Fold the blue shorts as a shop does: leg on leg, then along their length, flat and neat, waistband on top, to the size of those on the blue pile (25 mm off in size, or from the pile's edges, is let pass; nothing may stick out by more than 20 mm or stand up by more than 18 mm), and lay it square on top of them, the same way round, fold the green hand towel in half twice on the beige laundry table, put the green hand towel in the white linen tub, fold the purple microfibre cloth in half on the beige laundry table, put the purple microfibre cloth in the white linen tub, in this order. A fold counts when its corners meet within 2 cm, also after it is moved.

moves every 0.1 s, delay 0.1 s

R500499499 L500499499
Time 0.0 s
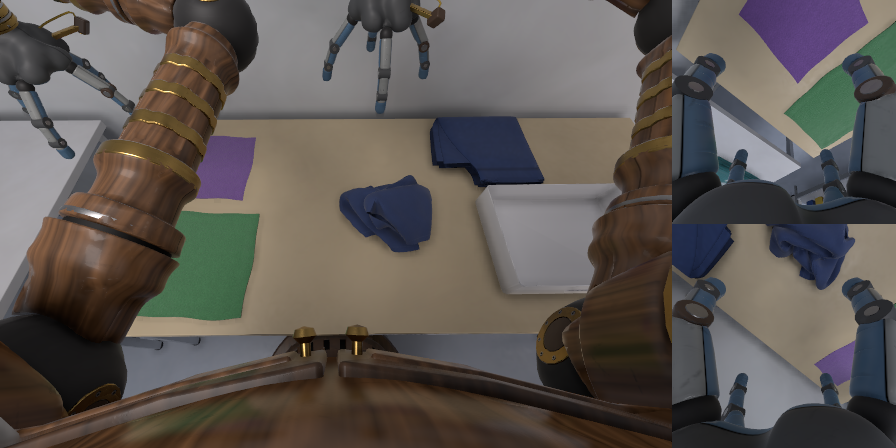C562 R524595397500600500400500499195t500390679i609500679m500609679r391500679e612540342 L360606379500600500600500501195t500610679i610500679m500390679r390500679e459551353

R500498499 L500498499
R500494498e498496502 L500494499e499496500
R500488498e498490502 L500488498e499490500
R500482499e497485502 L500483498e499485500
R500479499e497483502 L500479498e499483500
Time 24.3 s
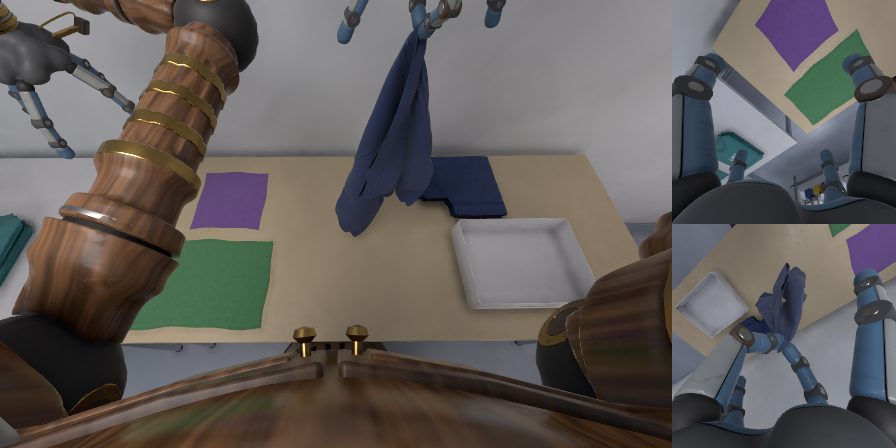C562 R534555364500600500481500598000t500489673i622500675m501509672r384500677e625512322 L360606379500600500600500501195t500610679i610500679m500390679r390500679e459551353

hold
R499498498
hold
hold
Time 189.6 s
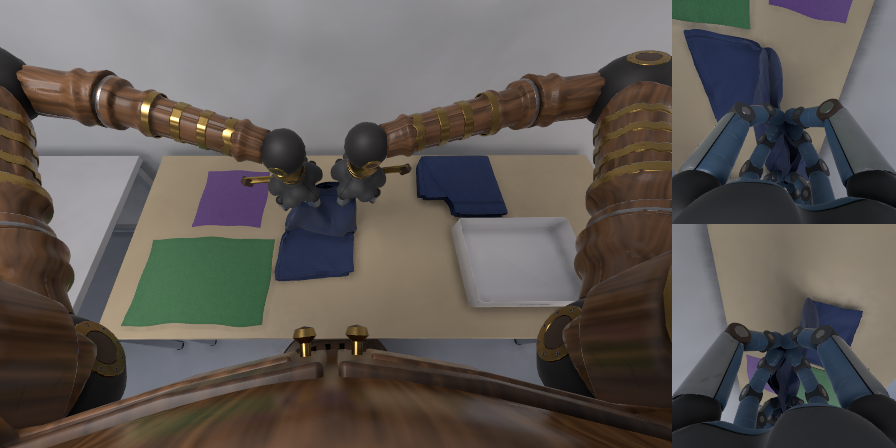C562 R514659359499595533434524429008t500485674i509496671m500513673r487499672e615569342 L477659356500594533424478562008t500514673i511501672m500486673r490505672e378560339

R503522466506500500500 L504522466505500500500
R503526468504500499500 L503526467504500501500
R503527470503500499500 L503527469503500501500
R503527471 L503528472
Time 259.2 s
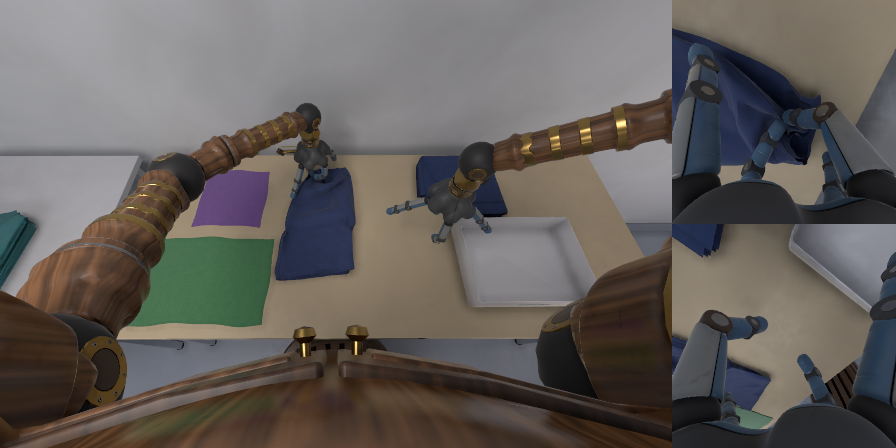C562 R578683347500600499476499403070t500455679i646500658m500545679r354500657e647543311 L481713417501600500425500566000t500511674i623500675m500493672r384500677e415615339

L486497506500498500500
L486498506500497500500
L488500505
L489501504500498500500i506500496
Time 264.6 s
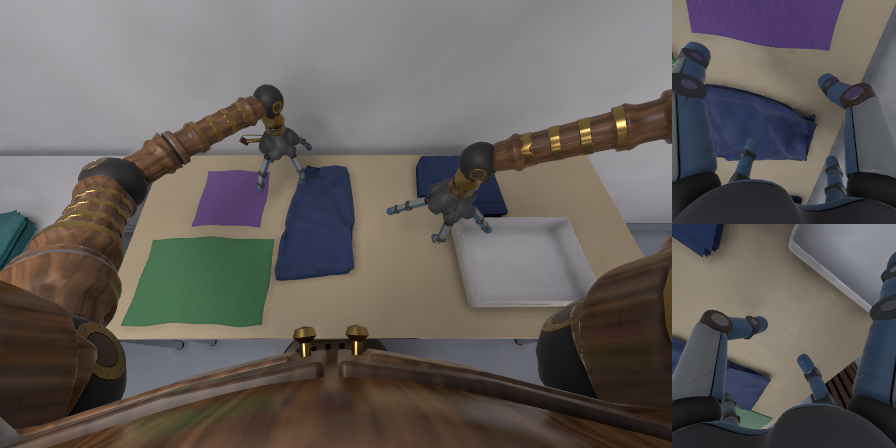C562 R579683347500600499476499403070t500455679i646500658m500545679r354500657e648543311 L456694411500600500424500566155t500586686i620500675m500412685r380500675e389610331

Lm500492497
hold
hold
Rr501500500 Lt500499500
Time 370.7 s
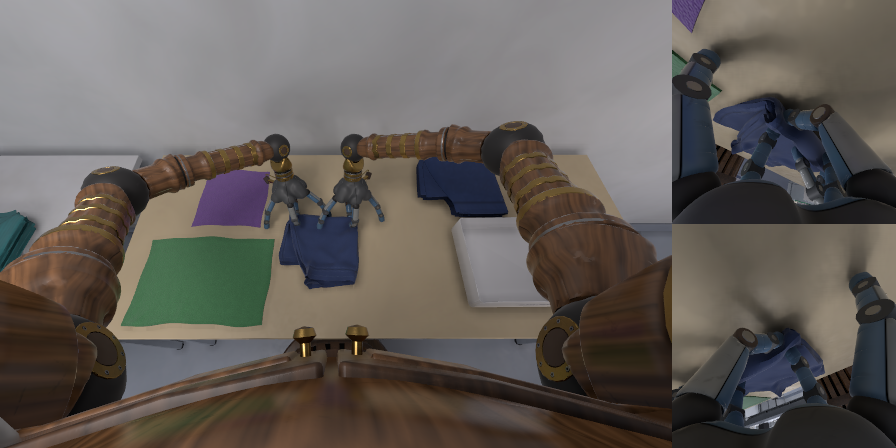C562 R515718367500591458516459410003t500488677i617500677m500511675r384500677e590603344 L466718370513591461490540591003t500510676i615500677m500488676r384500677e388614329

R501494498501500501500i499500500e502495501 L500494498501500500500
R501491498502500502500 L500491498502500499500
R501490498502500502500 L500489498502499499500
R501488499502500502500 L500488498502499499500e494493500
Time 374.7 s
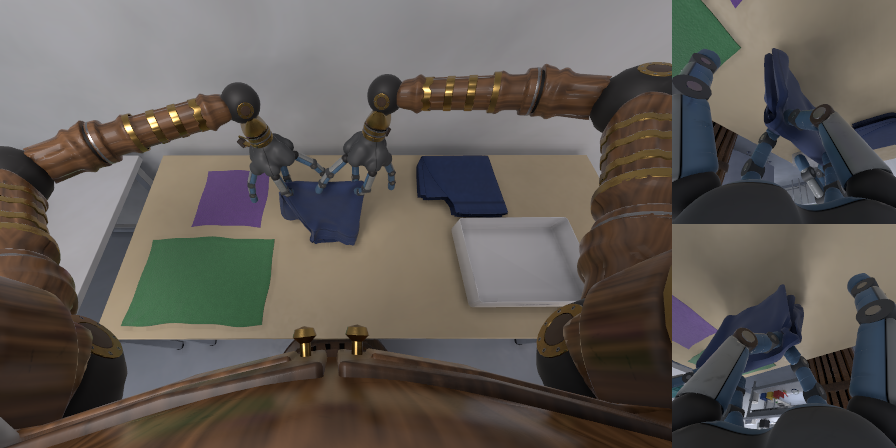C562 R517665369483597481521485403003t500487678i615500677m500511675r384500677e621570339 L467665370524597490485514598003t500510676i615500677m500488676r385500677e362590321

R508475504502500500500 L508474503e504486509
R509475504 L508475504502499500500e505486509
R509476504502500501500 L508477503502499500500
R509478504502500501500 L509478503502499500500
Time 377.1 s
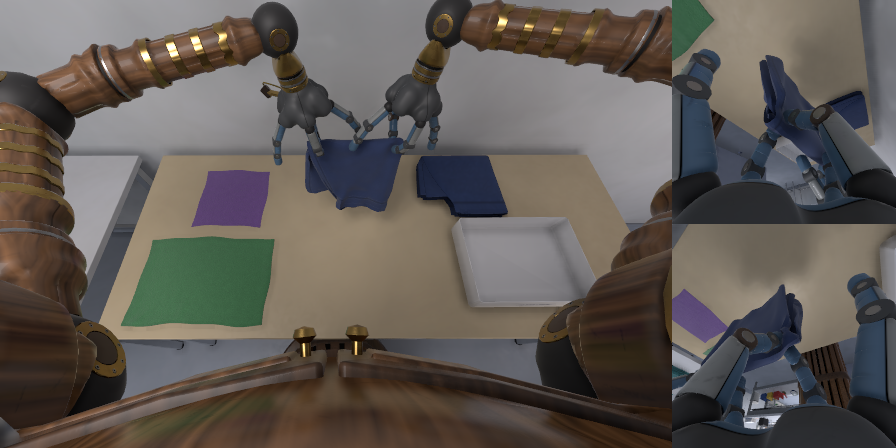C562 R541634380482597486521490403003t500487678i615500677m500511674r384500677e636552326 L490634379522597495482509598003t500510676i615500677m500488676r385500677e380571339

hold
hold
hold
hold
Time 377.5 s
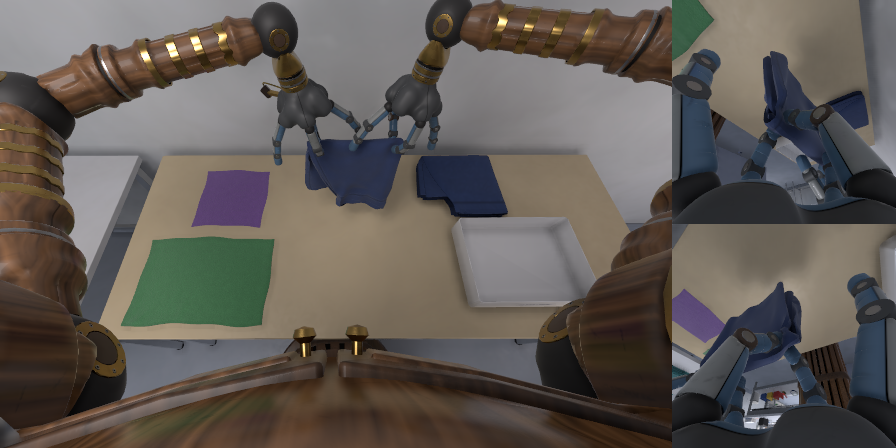C562 R540634380482597486521490403003t500487678i615500677m500511674r384500677e636552326 L490634379522597495482509598003t500510676i615500677m500488676r385500677e379571338

hold
hold
hold
hold
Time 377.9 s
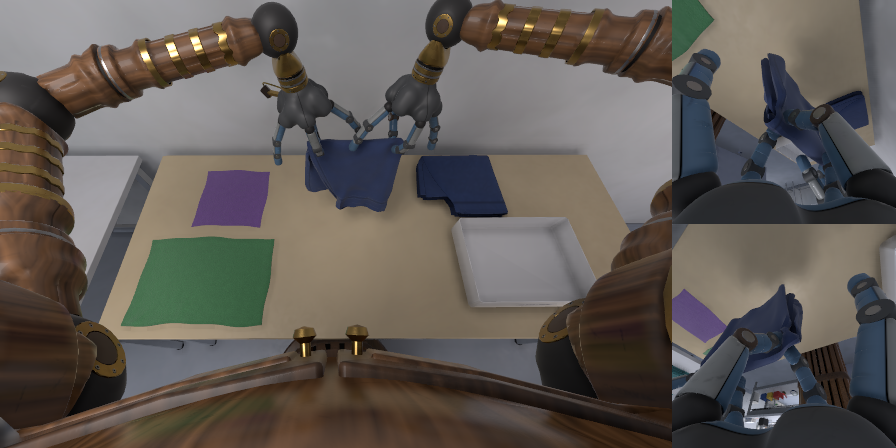C562 R540634380482597486521490403003t500487678i615500677m500511674r384500677e636552326 L490634379522597495482509598003t500510676i615500677m500488676r385500677e379571338

hold
hold
hold
hold
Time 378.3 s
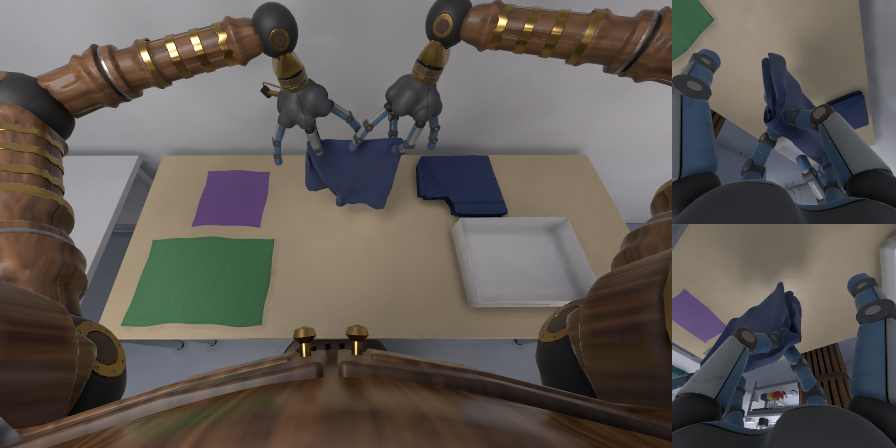C562 R540634380482597486521491403003t500487678i615500677m500511674r384500677e636552326 L490634379522597495482509598003t500510676i615500677m500488676r385500677e379571338

hold
hold
hold
hold
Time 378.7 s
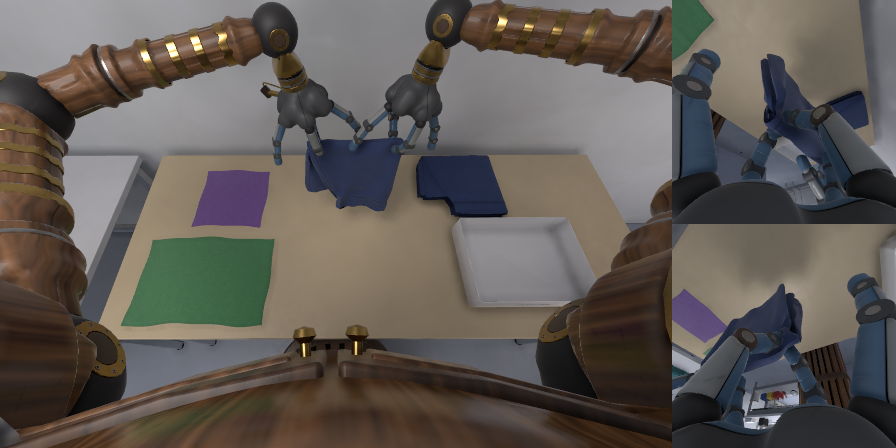C562 R540634380482597486521490403003t500487678i615500677m500511674r384500677e636552326 L490634379522597495482509598003t500510676i615500677m500488676r385500677e379571338

hold
hold
hold
B501499500
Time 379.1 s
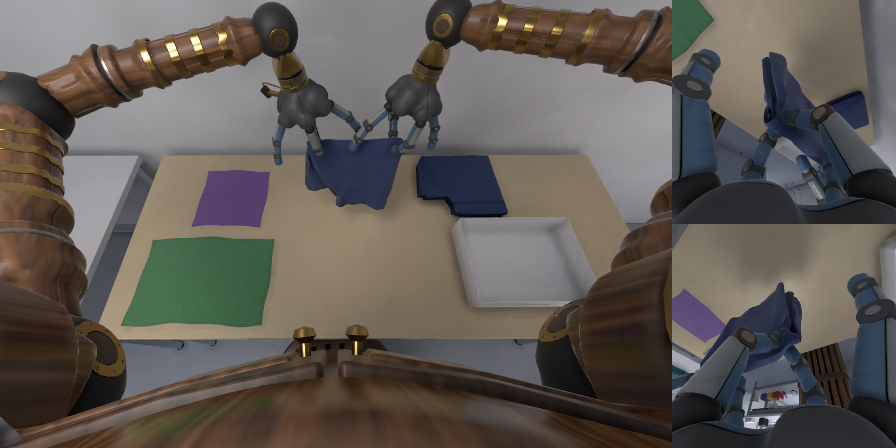C562 R540634380482597486521490403003t500487678i615500677m500511674r384500677e636552326 L490634379522597495482509598003t500510676i615500677m500488676r385500677e379571338

B501494500
B500487500
B500479500
B500472500
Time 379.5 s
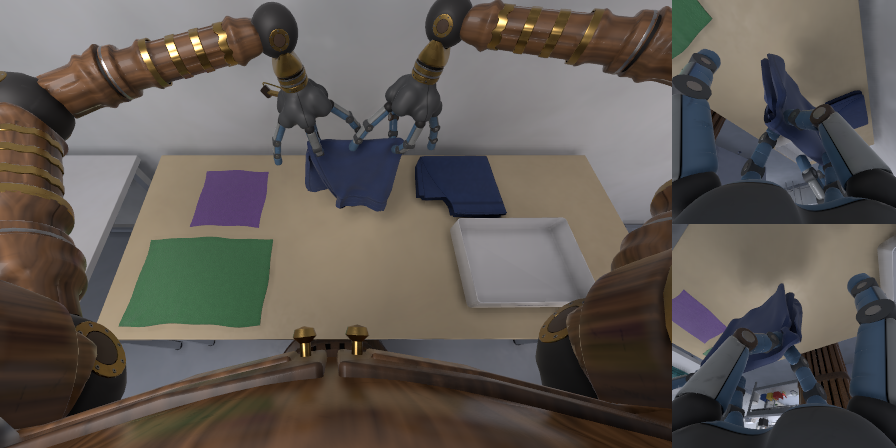C562 R541634380482597486521490403003t500487678i615500677m500511674r384500677e637552326 L490634379523597495482509598003t500510676i615500677m500488676r385500677e381571338

B500465500
B500458500
B500453500
B500449500
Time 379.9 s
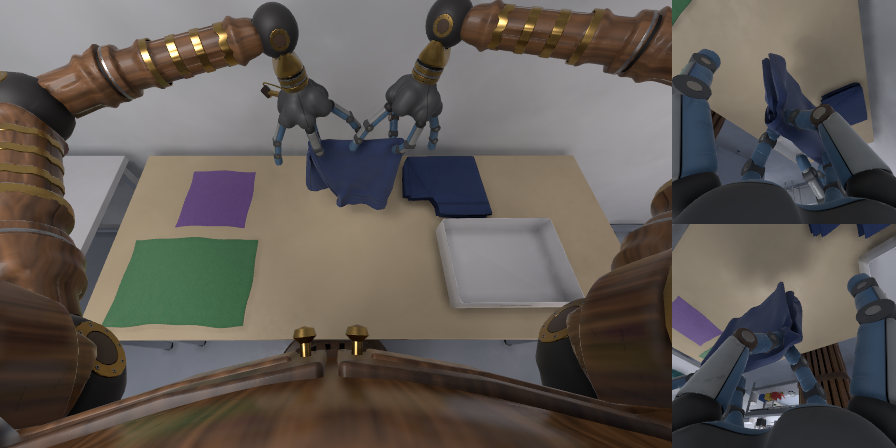C562 R541634380482597487521490403003t500487678i615500677m500511674r384500677e637552326 L490634379522597495482509598003t500510676i615500677m500488676r385500677e380571339

B500445499
B500441499
B501439500
B501438500
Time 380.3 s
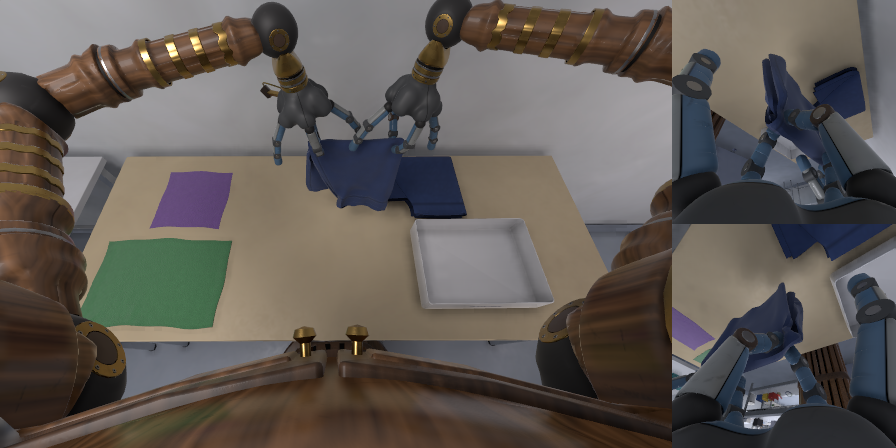C562 R541634380482597486521490403003t500487678i615500677m500511674r384500677e636552326 L490634379522597495482509598003t500510676i615500677m500488676r385500677e380571338

B500438499
B500438499
B500440500
B500442500
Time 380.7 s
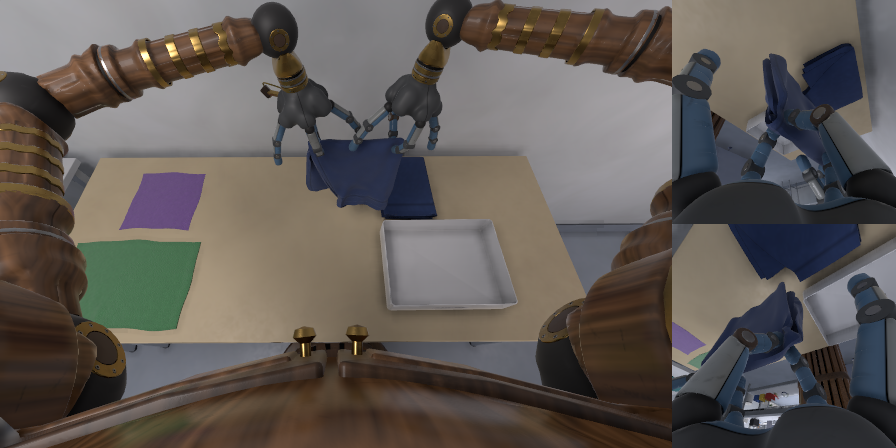C562 R540634380482597486521490403003t500487678i615500677m500511674r384500677e636552326 L490634379522597495482509598003t500510676i615500677m500488676r385500677e379571338

B500445500
B500450500
B500455500
B500461500
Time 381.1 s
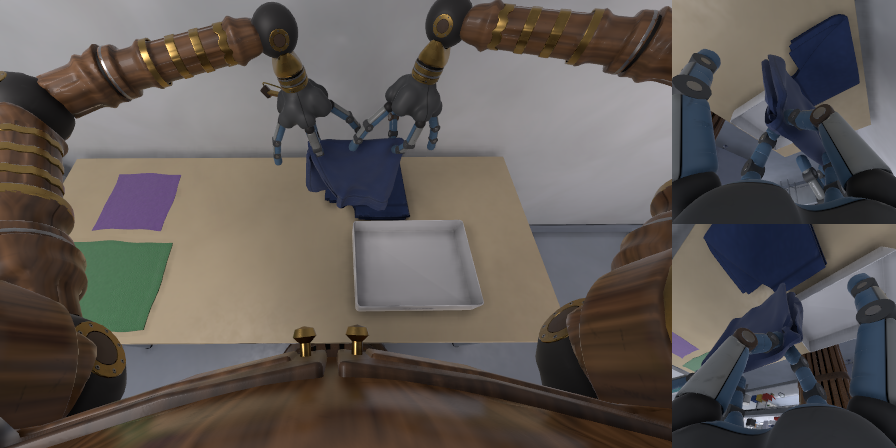C562 R540634380482597487521491403003t500487678i615500677m500511674r384500677e635552326 L490634379522597495482509598003t500510676i615500677m500488676r385500677e379571338

B501467500
B501474499
B500481500
B500489500
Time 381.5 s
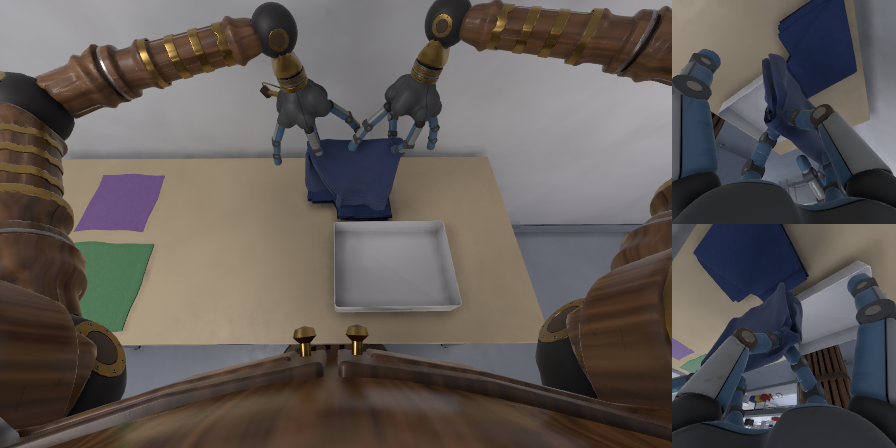C562 R540634380482597487521491403003t500487678i615500677m500511674r384500677e635552326 L489634379522597495482509598003t500510676i615500677m500488676r385500677e378571338

hold
hold
hold
hold
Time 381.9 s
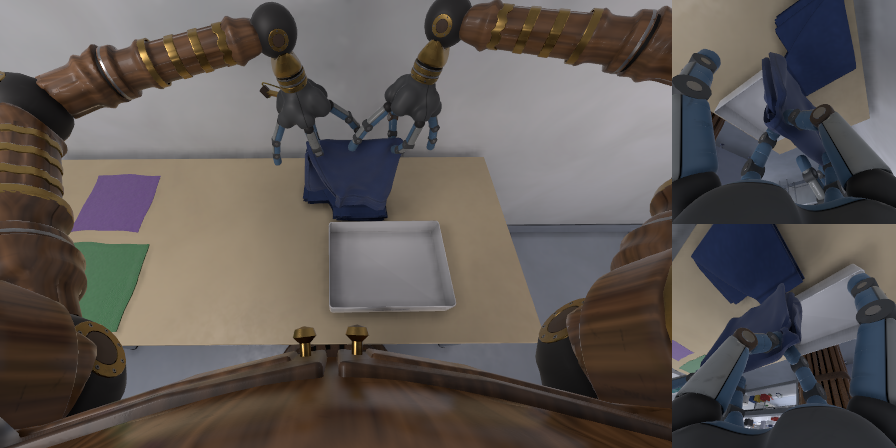C562 R540634380482597487521491403003t500487678i615500677m500511674r384500677e635552326 L489634379522597495482509598003t500510676i615500677m500488676r385500677e379571338

hold
R501499499
hold
hold
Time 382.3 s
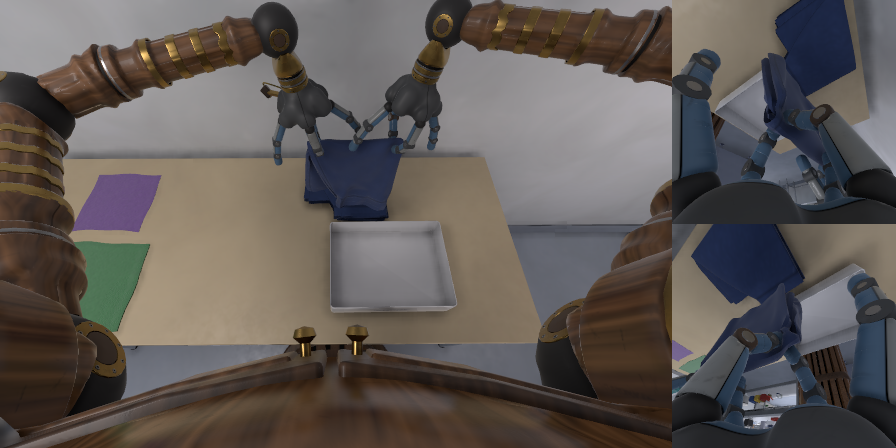C562 R540634380482597486521490403003t500487678i615500677m500511674r384500677e636552326 L490634379522597495482509598003t500510676i615500677m500488676r385500677e379571338

hold
R499499498
hold
hold
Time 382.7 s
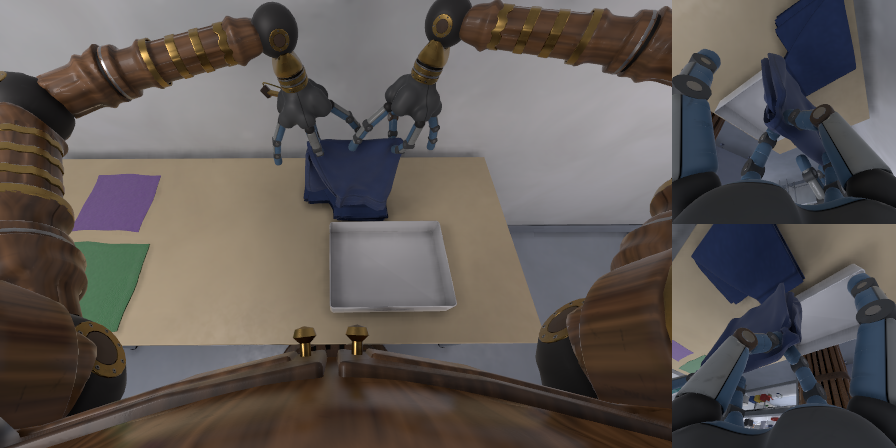C562 R540634380482597486521491403003t500487678i615500677m500511674r384500677e636552326 L490634379522597495482509598003t500510676i615500677m500488676r385500677e379571338

hold
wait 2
R501502498 L500502498
R503505498 L501506497
R504508498 L503508497
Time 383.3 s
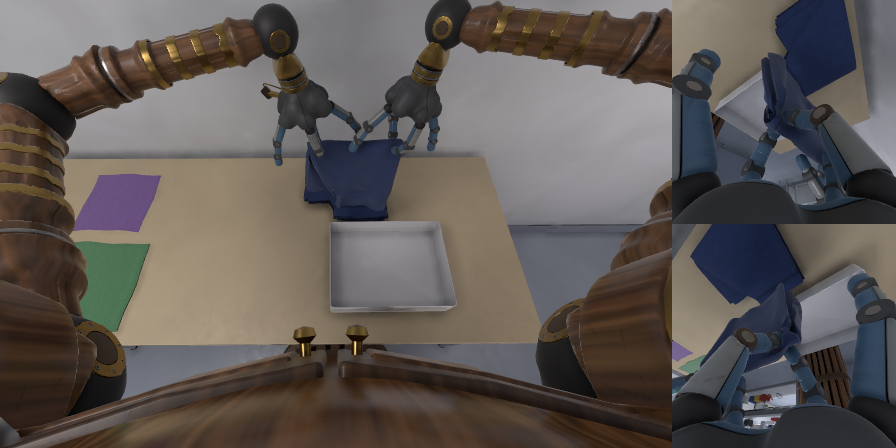C562 R541635379482597486521490403003t500487678i615500677m500511674r384500677e636553326 L490635379522597495482509598003t500510676i615500677m500488676r385500677e380572339

R504509498 L503509498
R505510498 L503511498
R505511498 L503512498
R504511498e499506501 L503512498
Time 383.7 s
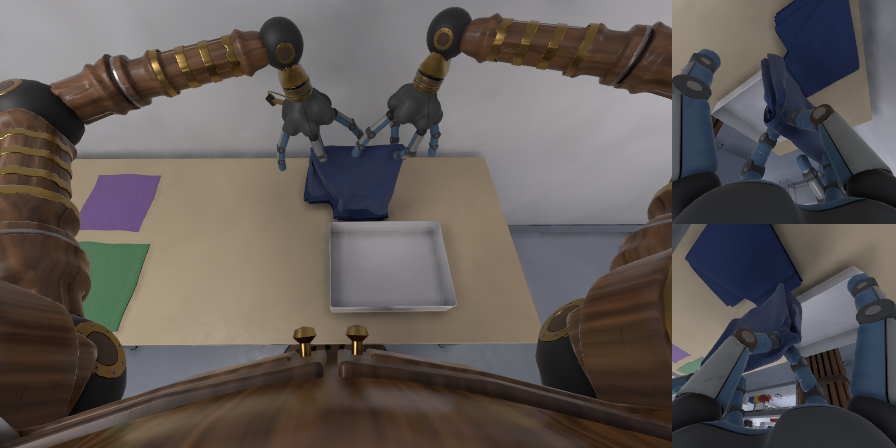C562 R543640379482597486521490403003t500487678i615500677m500511674r384500677e637556325 L492640378522597495482509598003t500510676i615500677m500488676r385500677e381575339

R503512498e499506501 L503512498e505505502
R503512498e498508502 L502512498
R503512499e500509501 L501512499
R502514499e498509503 L501514500
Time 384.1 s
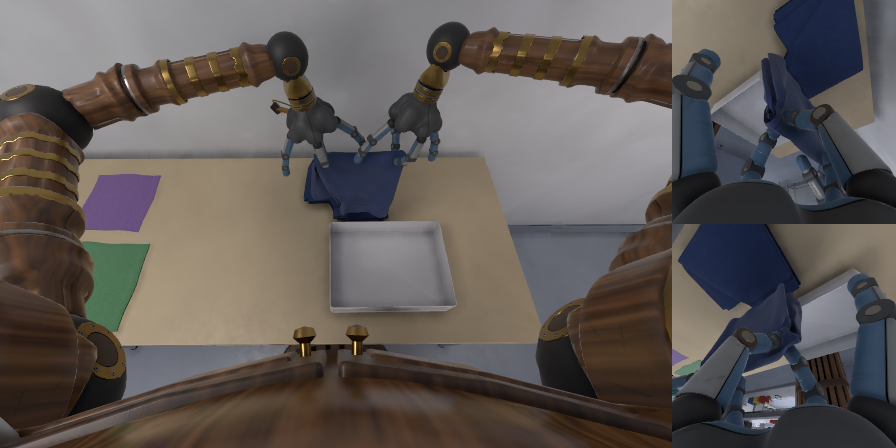C562 R544646379482597486521490403003t500487678i615500677m500511674r384500677e638558325 L494646378522597495482509598003t500510676i615500677m500488676r385500677e382577339

R501513501 L500514501
R500513504 L499514504
R500513507 L499513507
R500513509 L499513508
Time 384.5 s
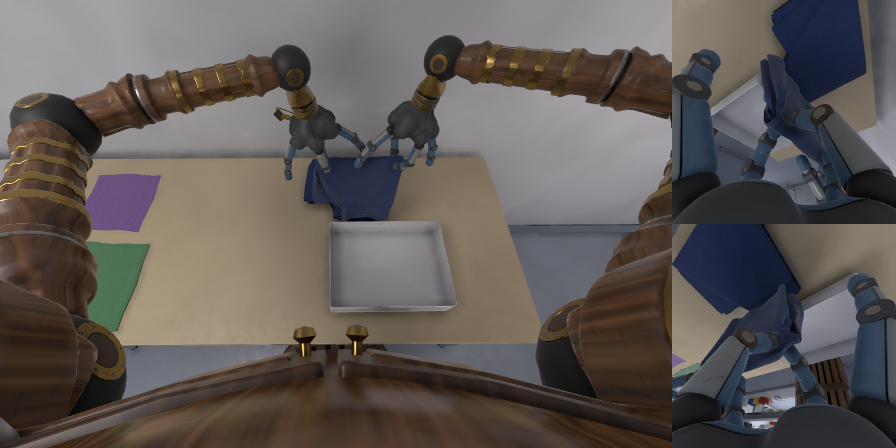C562 R545652381482597486521490403003t500487678i615500677m500510674r384500677e637562325 L494652380522597495482509598003t500510676i615500677m500488676r385500677e383581339

R500513509 L499513509
R500512509 L498512509
R499511508 L498511508
R497510507e491507507 L497510508
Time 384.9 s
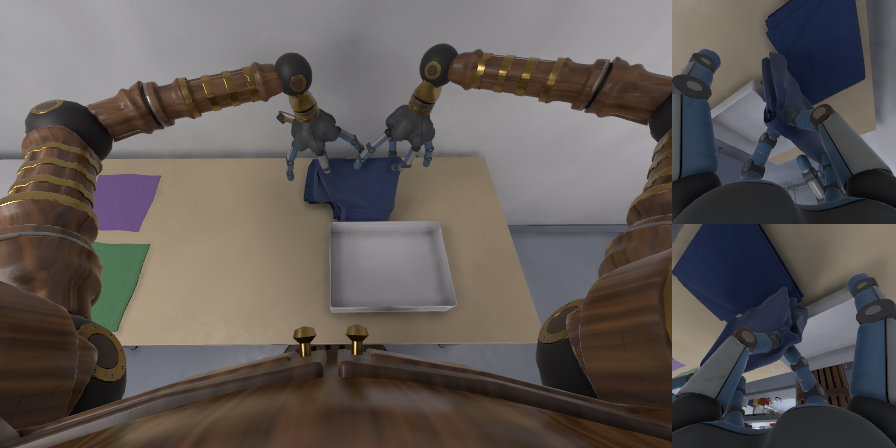C562 R545659385482597486521490403003t500487678i615500677m500510674r384500677e635567327 L494658384522597495482509598003t500510676i615500677m500488676r385500677e385584340

R496509507501500500500e491506507 L495510508
R496508507e491507507 L494509507501500500500
R495508506501500500500e491508507 L494508507
R495506506e492506506 L494506507501499501500
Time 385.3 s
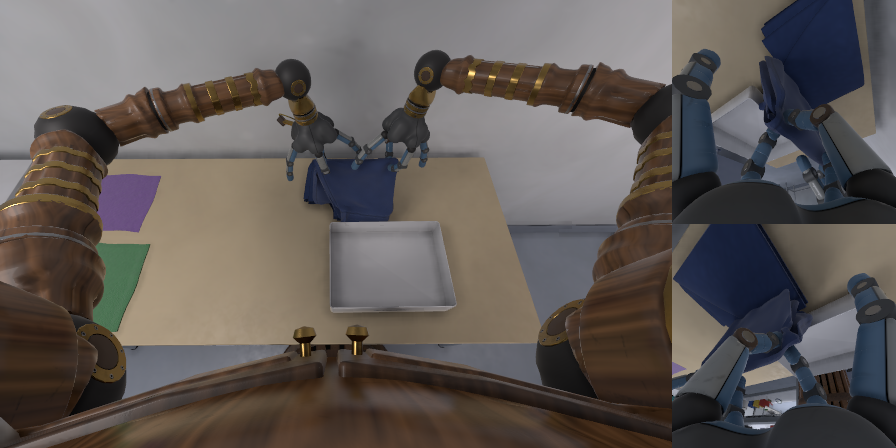C562 R544664389482597487521491403003t500487678i615500677m500510674r384500677e632570329 L493663388522597495482509598003t500510676i615500677m500488676r385500677e386587339

R495505506501500500500e492505506 L494506506
R495505505 L494505505502500500500
R496504504 L494503504
R497501502501500500500 L496501502
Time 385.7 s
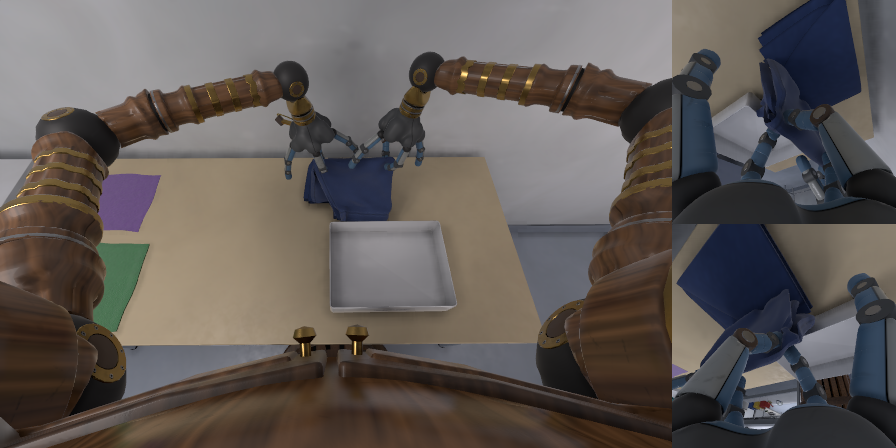C562 R542666392482597487521491403003t500487678i615500677m500510674r384500677e629571331 L491666391522598497482507598003t500510676i615500677m500488676r385500677e386588339

hold
hold
hold
hold
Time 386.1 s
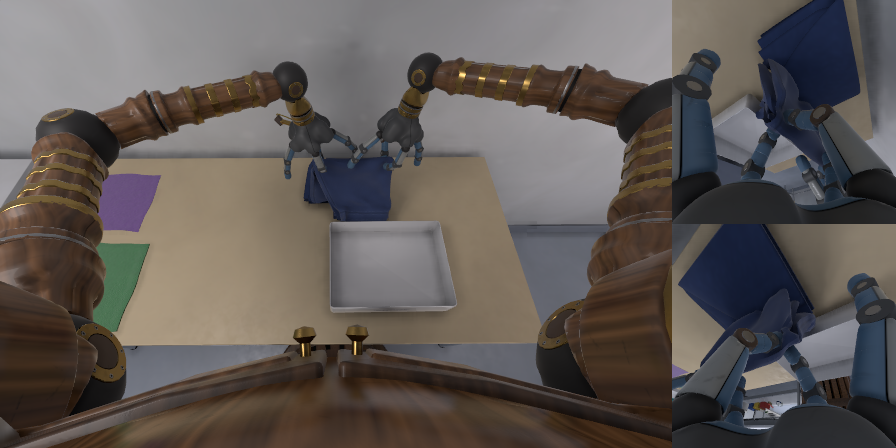C562 R541667392482598488522492403003t500487678i615500677m500510674r384500677e629571332 L491666392522598497482507598003t500510676i615500677m500488676r385500677e386588339

hold
hold
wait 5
R499499499 L498499499
R495499500 L494499501e501498501
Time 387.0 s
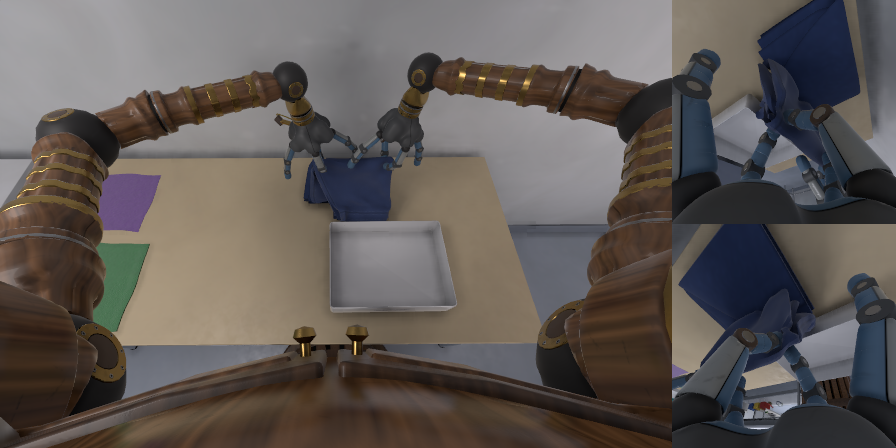C562 R541667392482598488521492403003t500487678i615500677m500510674r384500677e629571332 L491666392522598497482507598003t500510676i615500677m500488676r385500677e386588339

R491499502 L490499503e497496499
R489500504 L488500504
R489502506 L488501506
R492503507 L491503508
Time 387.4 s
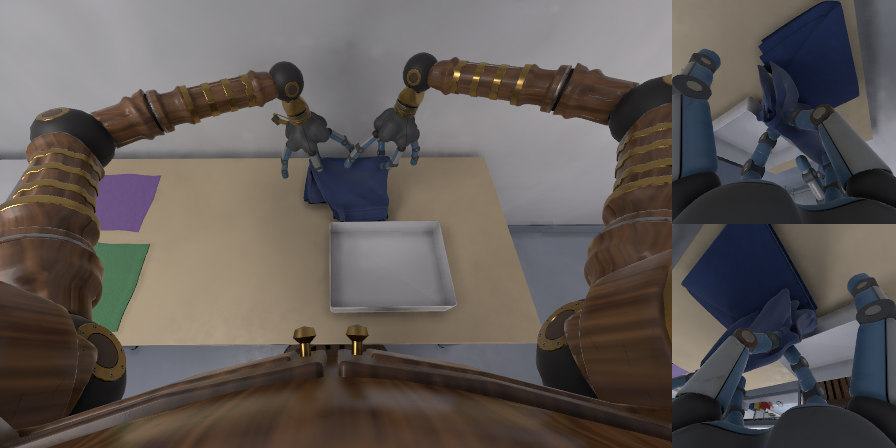C562 R538667394482598488521492403003t500487678i615500677m500510674r384500677e626572334 L488667393522598497482507598003t500510676i615500677m500488676r385500677e385587338

R497504509501500501500 L495504509
R499506511502501501500 L498506511501499501500
R499508513502501501500 L499508513503499501500
R499509514503500501500e490506506 L499509514
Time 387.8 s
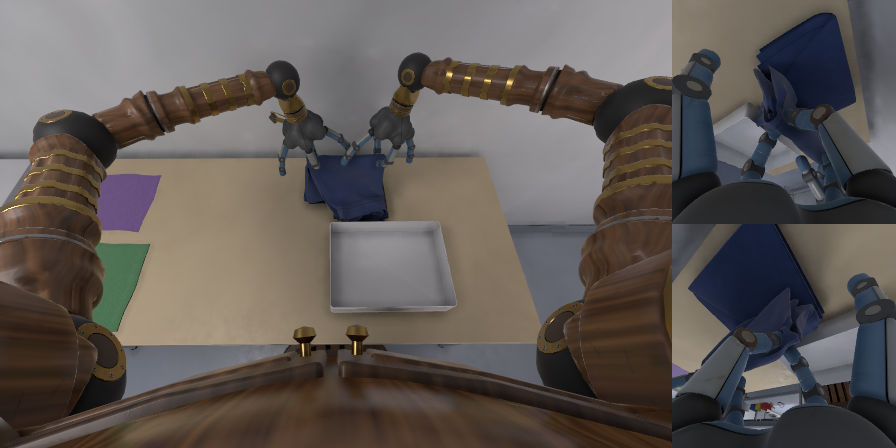C562 R536670398481598489521493402003t500487678i615500677m500510674r384500677e623575336 L485669398521598498481507598003t500510676i615500677m500488676r385500677e386588339

R500510515 L498510515503500500500
R500510514503501500500 L499510514503499501500
R500510513503501500500 L499511514503499501500
R502511513503501501500 L500511514503499501500e511503504
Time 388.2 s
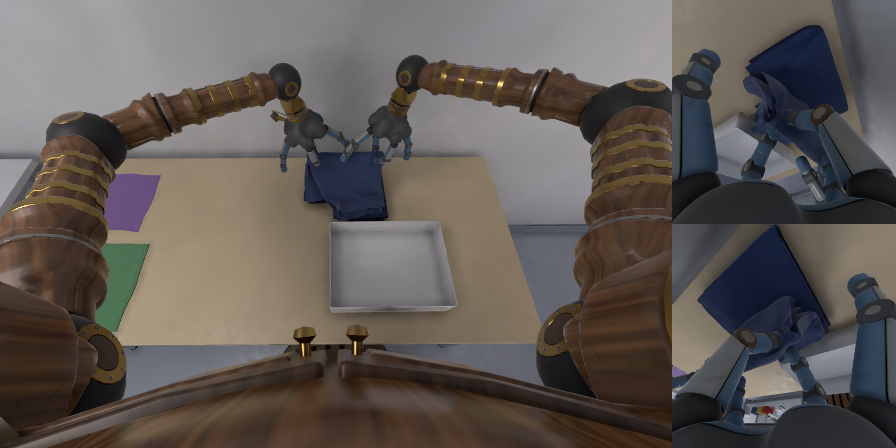C562 R536674405480598492521496402003t500487678i615500677m500510674r384500677e620577338 L485674405521598501481503598003t500510676i615500677m500488676r385500677e389590340

R502512514503501501500 L501511514503499500500e512503505
R502512514504501500500 L501510514504500500500
R502512513504500500500 L500511513504500501500
R501511512503500501500 L500511513503499501500
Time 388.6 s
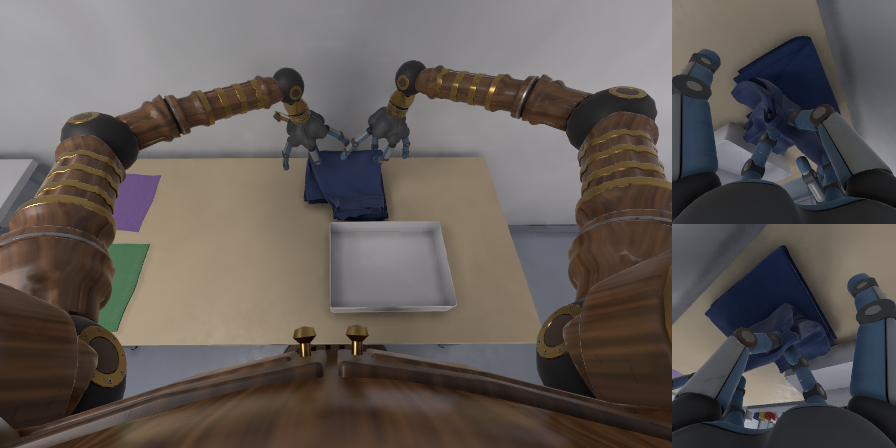C562 R537680412480598496519500402003t500487678i615500677m500510674r384500677e617581339 L486680412520598505480499598003t500510676i615500677m500488676r385500677e393592341

R502511512503501501500 L501512512503499501500
R503511512503501501500 L501512511504499501500
R502511510503501501500e491507503 L501511511504499500500
R502510510504501500500 L501509510503499500500
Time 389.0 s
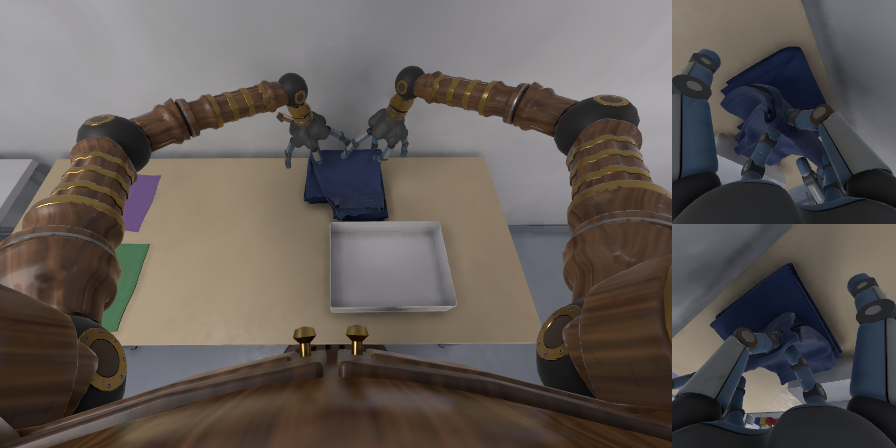C562 R537686418478598500519504402003t500487678i615500677m500510674r384500677e614585339 L487685418519598509479495598003t500510676i615500677m500488676r385500677e397594342

R502509509 L501509509503499501500
R502509508503500500500 L501509508503500501500
R502508508503501501500 L501509508503500500500
R502507507503501501500 L501507506503499500500
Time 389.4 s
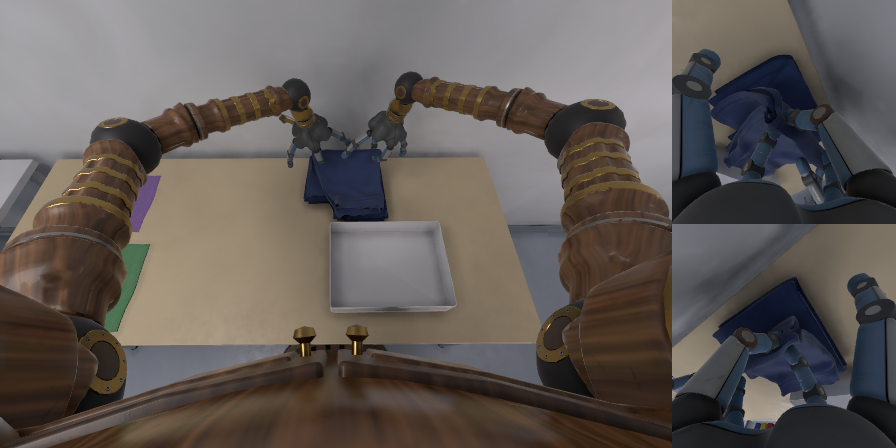C562 R538691423478598504518508402003t500487678i615500677m500510674r384500677e612588340 L487690423518598513479491597003t500510676i615500677m500488676r385500677e401597343

R502505505 L500505505
R502502502 L500502503
L500500500501500500500
hold
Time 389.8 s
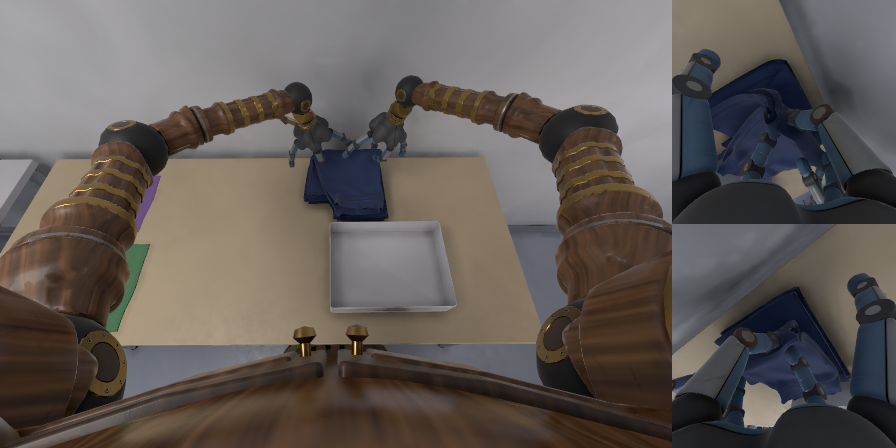C562 R539694426477597506517510402003t500487678i615500677m500510674r384500677e611590339 L488693425518597515478489597003t500510676i615500677m500488676r385500677e403598343

hold
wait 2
L499499499
R501500499501500500500 L499500500501500500500
R501502500502500500500 L500503501502500501500
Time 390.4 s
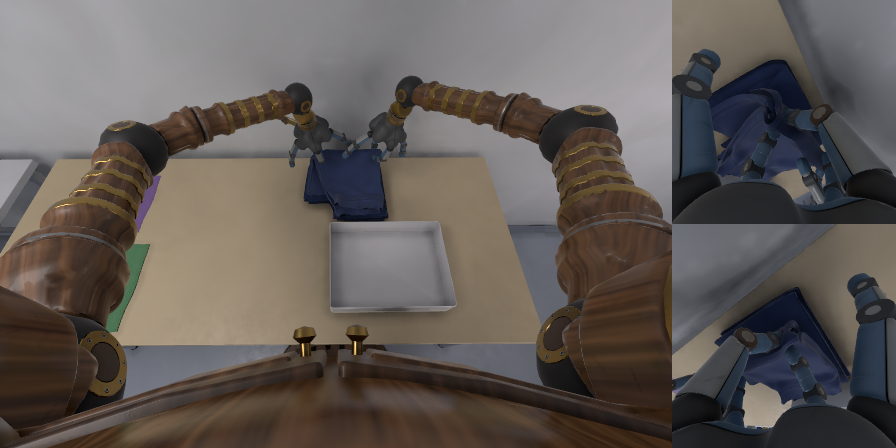C562 R539694426478597507517511402003t500487678i615500677m500510674r384500677e611590340 L488693425518597516478488597003t500510676i615500677m500488676r385500677e403598343

R502505501503501501500 L501506501503499501500
R503507502504501501500 L502507502504499501500
R504509502505501501500 L503509502504499501500e507503501
R503509503505501501500 L503510502505499501500
